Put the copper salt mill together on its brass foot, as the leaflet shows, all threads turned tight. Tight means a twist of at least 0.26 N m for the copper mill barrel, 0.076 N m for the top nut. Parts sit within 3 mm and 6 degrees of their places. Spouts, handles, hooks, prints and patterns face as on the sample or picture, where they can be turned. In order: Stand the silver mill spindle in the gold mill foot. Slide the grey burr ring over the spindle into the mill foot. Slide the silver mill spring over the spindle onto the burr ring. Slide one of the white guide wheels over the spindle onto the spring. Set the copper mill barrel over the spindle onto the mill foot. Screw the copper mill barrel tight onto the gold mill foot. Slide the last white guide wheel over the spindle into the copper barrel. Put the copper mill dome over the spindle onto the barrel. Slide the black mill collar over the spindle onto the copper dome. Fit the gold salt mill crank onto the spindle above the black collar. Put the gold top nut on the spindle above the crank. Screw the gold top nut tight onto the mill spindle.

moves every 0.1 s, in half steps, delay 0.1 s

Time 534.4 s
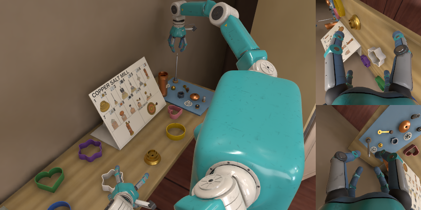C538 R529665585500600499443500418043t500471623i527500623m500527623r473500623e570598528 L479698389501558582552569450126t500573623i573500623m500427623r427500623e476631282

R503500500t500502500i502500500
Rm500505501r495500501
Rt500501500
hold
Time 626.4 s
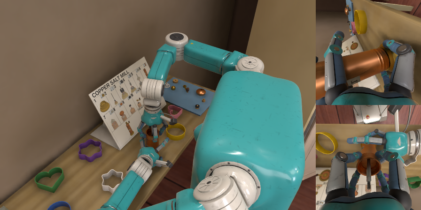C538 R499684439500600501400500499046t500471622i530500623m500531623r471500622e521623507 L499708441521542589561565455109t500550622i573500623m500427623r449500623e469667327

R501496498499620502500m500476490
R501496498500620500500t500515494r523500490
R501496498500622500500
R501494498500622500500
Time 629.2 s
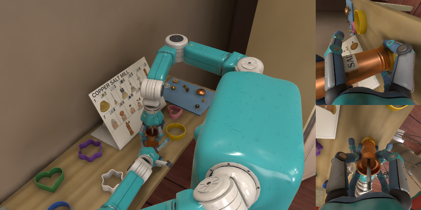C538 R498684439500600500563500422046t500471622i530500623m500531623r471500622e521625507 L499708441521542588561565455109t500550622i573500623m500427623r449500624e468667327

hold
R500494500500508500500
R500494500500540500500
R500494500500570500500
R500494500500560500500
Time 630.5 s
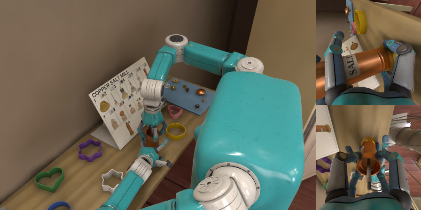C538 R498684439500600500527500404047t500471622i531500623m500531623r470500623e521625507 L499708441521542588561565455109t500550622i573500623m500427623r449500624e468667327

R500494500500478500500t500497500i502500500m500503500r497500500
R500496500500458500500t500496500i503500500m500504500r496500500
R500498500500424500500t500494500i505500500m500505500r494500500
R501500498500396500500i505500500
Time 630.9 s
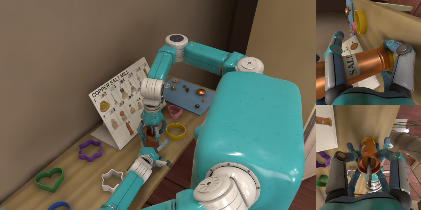C538 R498684439500600500551500414055t500466623i535500623m500535623r466500623e521625508 L499708441521542588561565455109t500550622i573500623m500427623r449500624e468667327

R501500498501384498500i503500500m500502500
R501498498501380498500e498492496
R501498498500380500500r499500500
R503498500500384500500t500499500
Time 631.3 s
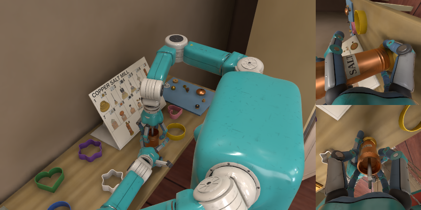C538 R498684439500600500598500483062t500463623i538500623m500538623r463500623e521624507 L499708441521542588561565455109t500550622i573500623m500427623r449500624e468667327

R503500500500410500500
R500498500500440500500
R500498500500470500500
R502498501500490500500
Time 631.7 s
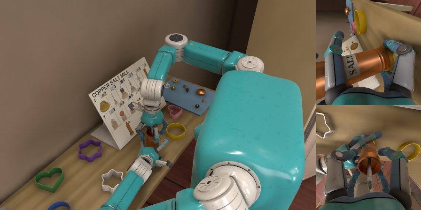C538 R498684439500600500592500540062t500462623i538500623m500538623r462500623e521624507 L499708441521542588561565455109t500550622i573500623m500427623r449500624e468667327

hold
hold
hold
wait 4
R499498502500504500500t500504500i495500500m500495500r504500500
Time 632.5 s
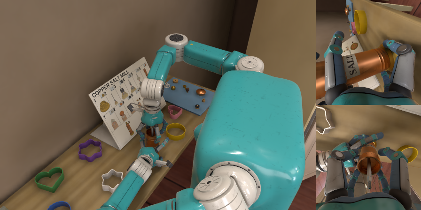C538 R498684439500600500591500542062t500462623i538500623m500538623r462500623e521624507 L499708441521542588561565455109t500550622i573500623m500427623r449500624e468667327

R499498502500506500500
R502498501500506500500t500504500i495500500r504500500
R502498501500512500500t500504500i495500500m500495500r504500500
R500498500500536500500t500504500i495500500r504500500
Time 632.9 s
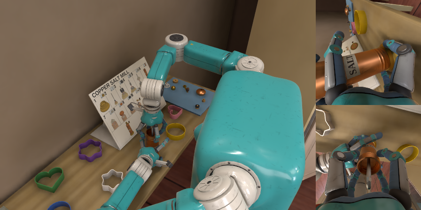C538 R498684439500600500593500536053t500467623i533500623m500533623r467500623e521624507 L499708441521542588561565455109t500550622i573500623m500427623r449500624e468667327

R500498500500560500500t500504500m500500501r504500500
R500498500500572500500t500503499i494500498m500493498r506500499
R500498500500570500500t500513495i479500491m500477491r521500492
R500498500500546500500t500523490i465500481m500463481r534500483
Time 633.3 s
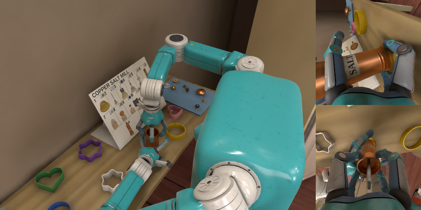C538 R498684439500600500599500489047t500471622i530500623m500531623r469500623e521625507 L499708441521542588561565455109t500550622i573500623m500427623r449500624e468667327

Rt500524488i463500478m500462478r536500479
Rt500523489i464500480m500464480r535500481
Rt500521490i467500482m500466482r533500483
R498496499500508500500t500520491i468500483m500467483r531500484
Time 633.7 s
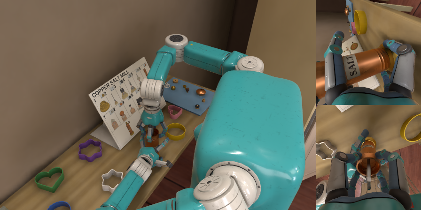C538 R498684439500600500598500482045t500472622i529500622m500530622r470500622e521625507 L499708441521542588561565454109t500550622i573500623m500427623r449500624e468666327

R500496500500532500500t500519491i469500484m500468484
R500496500499556502500t500519492r530500485
R499496502500550500500i470500485m500469485 L501510498
R500496503500532500500
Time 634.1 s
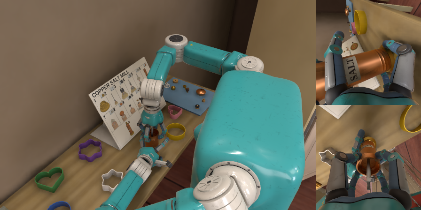C538 R498684439500600500590500457045t500472622i529500622m500530622r470500622e521625507 L499708442522541588560565454107t500548622i573500623m500427623r451500624e468666328

Lr497500498
R503496502502508501500 Lr494500497
Rt500518492 Lt500499500r492500496
Ri471500486r530500486 Lr490500496
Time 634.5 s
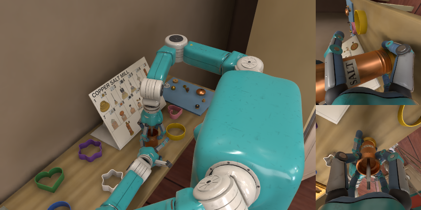C538 R498684439499600500587500451045t500472622i529500622m500530622r470500622e521625507 L499708442522541589560566455106t500547622i573500623m500427623r451500623e468667328

Rm500470486 Lr488500497
R503498502501508498500 Lr486500498
R503498502501512498500 Lr486500499
R503496502500516500500 Lr488500500
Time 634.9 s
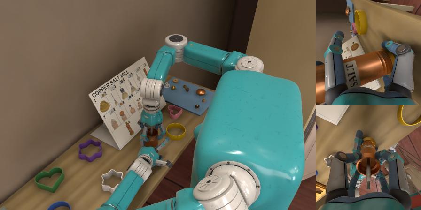C538 R497684439500600500586500448045t500472622i529500622m500530622r470500622e521625507 L499708443522540589560566455105t500546622i573500623m500427623r449500622e469667328

R503498502500518500500 Lr490500500
Lr490500500
R504498501503506500500 Lr489500500
Lr488500499
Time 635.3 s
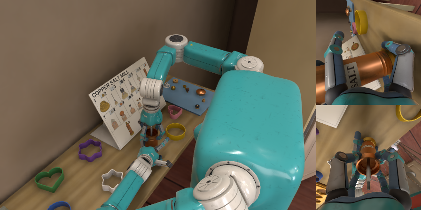C538 R497684439500600499582500443045t500472622i529500622m500530622r470500622e521625508 L499708442522540589560566455105t500546622i573500623m500427623r450500624e469667328

Lr486500498
Lr485500497
R506496502501508498500 Lr485500496
R506498502501512498500 L500510490r486500496
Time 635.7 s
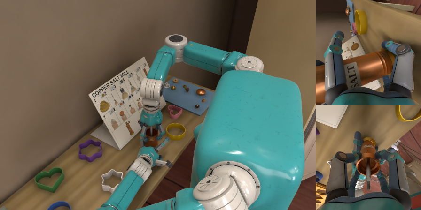C538 R497684439499600500581500442045t500472622i529500622m500530622r470500622e521625507 L499708442522540589560566455105t500546622i573500623m500427623r450500624e469667328

R505498504501516498500
R505498504501518498500 Lr485500496
Lr484500496
Lr483500497
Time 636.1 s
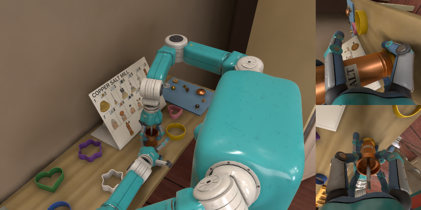C538 R497684439500600499576500435045t500472622i529500622m500530622r470500622e521625508 L499708443522540589560566455105t500546622i573500623m500427623r450500623e469667328

R506498502503504500500 Lr481500497
Lr483500498
hold
Rt500514494i477500490m500476490r524500490 Lr484500498
Rt500505499i492500498m500491498r509500498
Rt500499500i501500500m500501500r499500500
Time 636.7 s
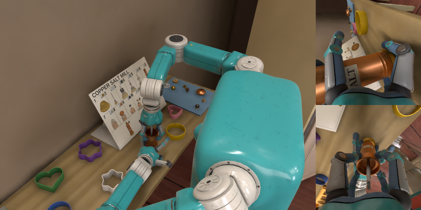C538 R497684439499600500576500435046t500471622i529500622m500530623r470500622e521625508 L499708443522540589560566455105t500546622i573500623m500427623r450500623e469667328

Rt500498500i502500500m500502500r498500500 Lr483500498
Rt500498500i504500500m500503500r499500500
Rt500497500i505500500m500504500r499500500 Lr482500497
Rt500490501i512500501m500511500r492500500 Lr481500497
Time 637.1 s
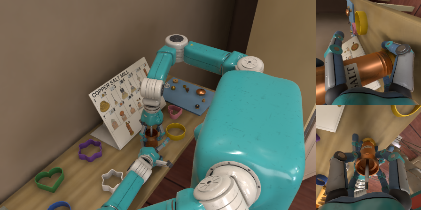C538 R498684439500600500575500434052t500468622i531500622m500533623r464500623e521625507 L500708442522540589560566455105t500546622i573500623m500427623r450500623e469667328

Rt500490501i511500501m500511500r491500500 Lr480500496
R500498500t500492500m500508500
Rt500496500m500503500r497500500
Ri502500500
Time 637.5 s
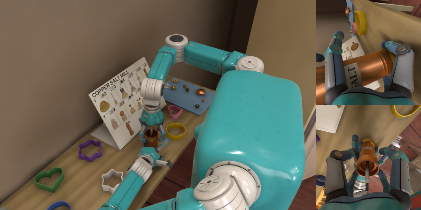C538 R498684440500600500575500433071t500459623i541500623m500543623r456500623e521625508 L500708442522541589560566455105t500546622i573500623m500427623r450500623e469667327

Rr501500500
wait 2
R501494498 L496508492
R501474498 L496498492r481500496
R500450500 L496488492
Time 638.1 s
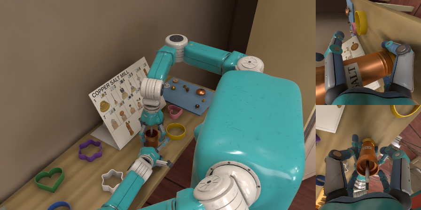C538 R498682439500600500575500433073t500457623i543500623m500544623r456500623e521624507 L500708442522541589561565455105t500546622i573500623m500427623r448500623e469667327

R501422498 L496480492
R503406502 L499470492r497500499
R513418519500502500500 L497460480r511500502
R525440543500506500500 L492454467r514500503
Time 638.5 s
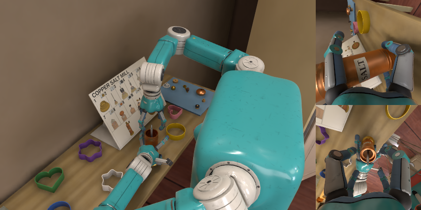C538 R498665441500600500574500433073t500457623i543500623m500544623r456500623e523614509 L498702439521542588562564455105t500546622i573500623m500427623r436500621e467663325

R536464579500510500500 L485464449498498503500r512500502
R543480606500512500500 L479478435494496508500
R547494622500514500500e612496590 L474490424493496510500
R545504625500516500500e624494578 L472496420492496511500
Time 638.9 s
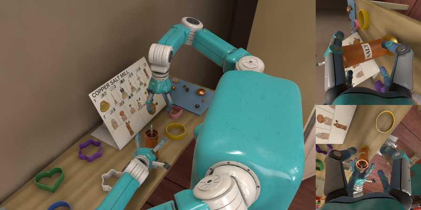C538 R507660462499600500568501427073t500457623i543500623m500544623r456500623e542611526 L494697426517546587560566454105t500546622i573500623m500427623r448500623e465655312

R540510624500518500500 L470500419492494511500
R535516625501518498500 L470500419492494511500
R531520627501518498500 L470500419493496510500
R525522628500520500500 L469498420493496510500
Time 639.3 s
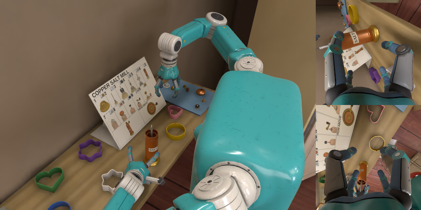C538 R515664490500600500558500418073t500457623i543500623m500544623r456500623e569612537 L487698408509552585556567452105t500546622i573500623m500427623r448500623e469645296

R521526627500522500500 L469498420492494511500r501500500
R519528626500522500500 L472500423492494511500
R516532626502522501500 L478500439494496508500
R512536625502520501500 L484498458496498505500
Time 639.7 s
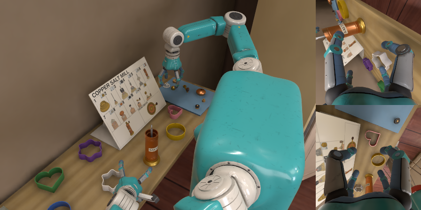C538 R519670518500600500543500410073t500457623i543500623m500544623r456500623e588611539 L480698392502557582553569451105t500546622i573500623m500427623r448500623e475635283

R508540625500520500500 L492498477498500503500
R503542624500520500500 L495498489499500502500
R500546624502520501500 L498498496
R498550620502518501500e479518505
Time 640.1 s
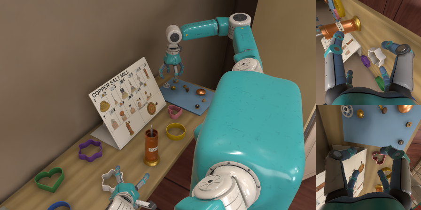C538 R520680545500600499529499404073t500457623i543500623m500544623r456500623e591614539 L479698389501558581552569450105t500546622i573500623m500427623r449500623e476632281

R495558615502516501500e465528507
R488564611502516501500
R489580596503514500500
R490586574503510500500
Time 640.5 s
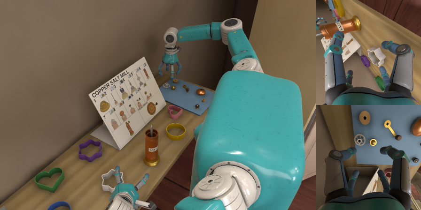C538 R518695569500600500518500402073t500457623i543500623m500544623r456500623e582623540 L479698389501558581552569450105t500546622i573500623m500427623r449500623e476632281

R492570541502506501500
R497548515
R500526503502502501500
R501510498
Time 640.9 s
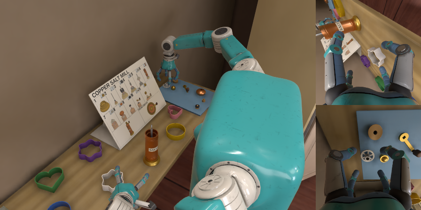C538 R517707574500600500515500401073t500457623i543500623m500544623r456500623e577630540 L479698389501558581552569450105t500546622i573500623m500427623r449500623e476632281

hold
R501498498
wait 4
R501496498
hold
hold
hold
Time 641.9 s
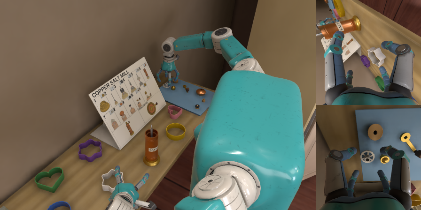C538 R517708574500600501515501401073t500457623i543500623m500544623r456500623e577630540 L479698389501558581552569450105t500546622i573500623m500427623r449500623e476632281

R501500498t500505500i495500500m500495500r505500500
R500502500
R498504499t500505500i495500500m500495500r505500500
R500504497t500505500i495500500m500495500r505500500
R501504498t500505500i495500500m500495500r505500500
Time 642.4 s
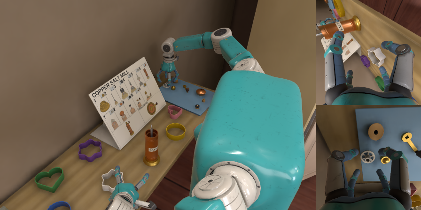C538 R517709574500600501515501401062t500463623i538500623m500538623r461500623e576631540 L479698389501558581552569450105t500546622i573500623m500427623r449500623e476632281

R500504500t500505500i494500500m500495500r505500500
R498504499t500505500i494500500m500495500r505500500
R498504499t500505500i494500500m500495500r505500500
R501502498t500505500i494500500m500495500r505500500
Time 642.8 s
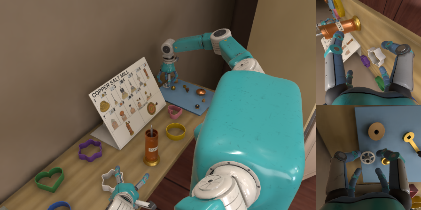C538 R516710574500600501515501401052t500468623i532500623m500533623r466500623e576632540 L479698389501558581552569450105t500546622i573500623m500427623r449500623e476632281

R501502498t500505500i494500500m500495500r505500500
R500502500t500505500i494500500m500495500r505500500
R498504499t500505500i494500500m500495500r505500500
R498504499t500505500i494500500m500495500r505500500
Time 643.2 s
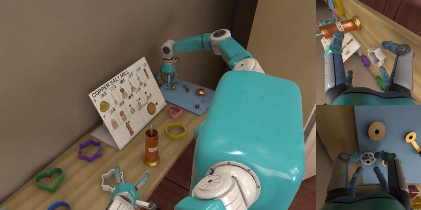C538 R516711574500600501515501401038t500475623i524500624m500527623r473500623e575632540 L479698389501558581552569450105t500546622i573500623m500427623r449500623e476632281

R501504498t500505500i494500500m500495500r505500500
R501502498t500505500i494500500m500495500r505500500
R498502499t500505500i494500500m500495500r505500500
Rt500505500i494500500m500495500r505500500
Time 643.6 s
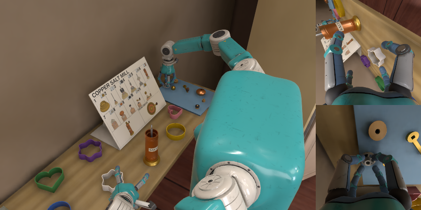C538 R516713574500600501515501401026t500482623i518500624m500521623r478500623e575633540 L479698389501558581552569450105t500546622i573500623m500427623r449500623e476632281

Rt500505500i494500499m500495500r506500500
Rt500505500i493500499m500495500r506500500
Rt500505500i494500500m500495500r506500500
Rt500505500i495500500m500495500r506500500
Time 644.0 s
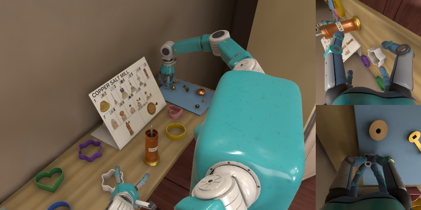C538 R516713574500600501515501401015t500487623i511500624m500516623r484500624e575633540 L479698389501558581552569450105t500546622i573500623m500427623r449500623e476632281

Rt500502500i500500499m500495500r501500500
Rt500502499i495500498m500497499r505500498
Rt500507496i489500494m500491495r512500494
R503496500t500511493i483500490m500485491r517500490
R501484498t500512493i482500489m500484490r519500489
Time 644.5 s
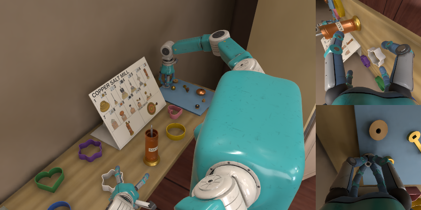C538 R516713574500600501515501401011t500489623i510500623m500514623r485500624e575633540 L479698389501558581552569450105t500546622i573500623m500427623r449500623e476632281

R502468497500496500500i483500490m500484491
R505444484500484500500t500510495i484500491
R508424466500474500500
R511416441500460500500
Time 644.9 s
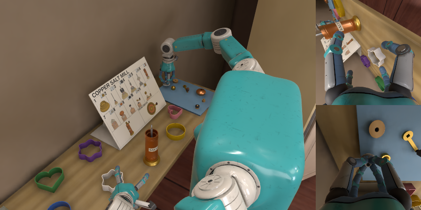C538 R516704571500600501523501403010t500490623i509500623m500514623r485500624e579627540 L479698389501558581552569450105t500546622i573500623m500427623r449500623e476632281

R513416418500448500500
R511424401498440499500
R509432393498436499500
R508442392500432500500
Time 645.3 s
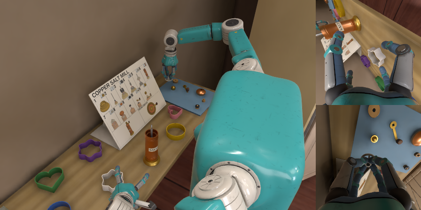C538 R518687553500600500559500419010t500490623i509500623m500514623r485500624e589617540 L479698389501558581552569450105t500546622i573500623m500427623r449500623e476632281

R504450394500430500500
R500456396498430499500
R497458399498430499500
R496462400500430500500
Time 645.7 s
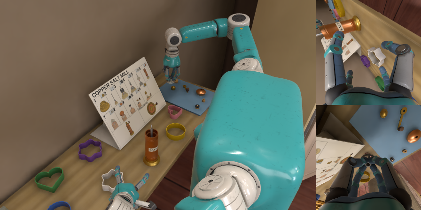C538 R519677530500600500591500460010t500490623i509500623m500514623r485500624e590613539 L479698389501558581552569450105t500546622i573500623m500427623r449500623e476632281

R495466399500430500500e468492499
R492468400498430499500
R491468401498430499500
R488472402500430500500
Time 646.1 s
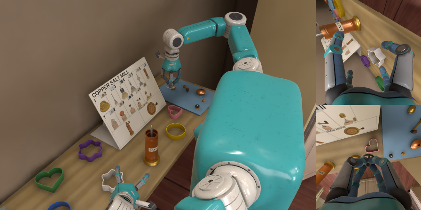C538 R517670508500600500599500512010t500490623i509500623m500514623r485500624e581613539 L479698389501558581552569450105t500546622i573500623m500427623r449500623e476632281

R486474401500432500500
R481474397500432500500
R480474396500430500500
R477474393500430500500i485500492m499484491e393500463
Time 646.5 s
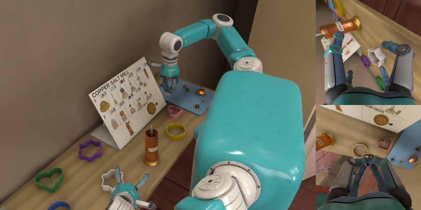C538 R513665486500600501580500560010t500490623i509500623m500514623r485500624e562615536 L479698389501558581552569450105t500546622i573500623m500427623r449500623e476632281

R473476388498432499500m499483491e388496453
R468478385498434499500m499483490
R465482382500436500500m499484490
R463486386500442500500i485501491m499484490
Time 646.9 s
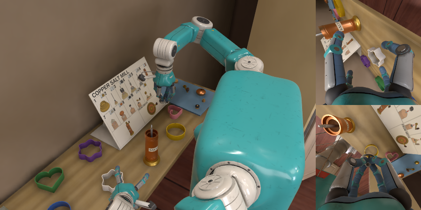C538 R507660462500600500540500592010t500490623i509500623m500514623r485500624e537614523 L479698389501558581552569450105t500546622i573500623m500427623r449500623e476632281

R461492392500450500500i485501491m499484491r519501489
R465500410500462500500i485501491m499484491r519501489
R473508433499474502500i485501491m498484491r519501489
R484516464499486502500i485501491m498484491r519501489
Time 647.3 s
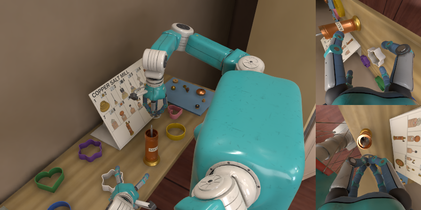C538 R498660440500600501507499600010t500490623i509500623m500514622r485500624e521615506 L479698388501558581552569450105t500546622i573500623m500427623r449500623e476632281

R495520489m498484491r519501489
R501514498m498484491r519501489
R503508500m498484491r519501489
R501504498m498484491r519501489
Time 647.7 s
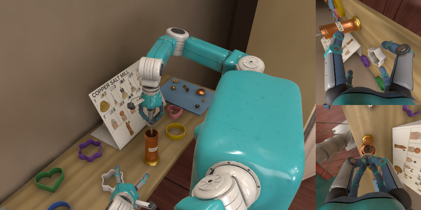C538 R497663437500600500503500600010t500490623i509500623m500514622r485500624e520617505 L479698389501558581552569450105t500546622i573500623m500427623r449500623e476632281

Ri485501491m498484491r519501489
R502498501i485501491m498484491r519501489
Ri485501491m498484491r519501489
Ri485501491m498484491r519501489
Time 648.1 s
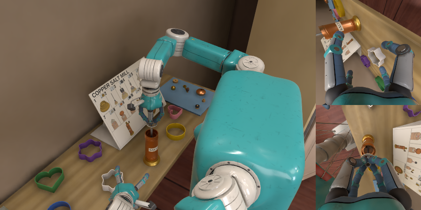C538 R497664437500600500503500600010t500490623i509500623m500514622r485500624e520617505 L479698389501558581552569450105t500546622i573500623m500427623r449500623e476632281

Ri485501492m498484491r519501489
R501498498500498500500i485501492m498484492r519501489
Rt499510494i485501492m498484492r519501489
R503498500500500500500t499510494i485501491m498484491r519501489
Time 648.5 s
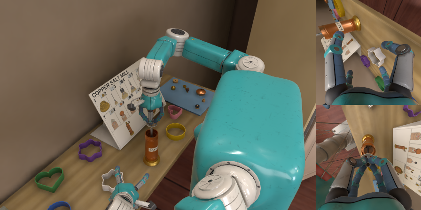C538 R497664437500600500502500600010t500490623i509500623m500514623r486500623e520617505 L479698389501558581552569450105t500546622i573500623m500427623r449500623e476632281

Rt499510494i485501491m498483491r519501489
Ri485501491m498483490r519501489
R500500500t499509495i485501492m498483491r519501489
R498502499t499509495i485501492m498483491r519501489
R498506499t499509495i485501492m498483491r519501489
